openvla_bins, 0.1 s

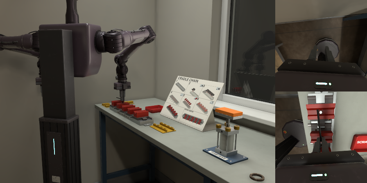R -107 54 1830, 1 98 18, 85 -10 52, 4. L -635 22 1783, 0 99 17, 95 -5 31, 26. Base. Camera 471, 0 -98 -17

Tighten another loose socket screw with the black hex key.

128 128 128 127 88 122 1 128 128 128 128 128 128 59 128 128 128
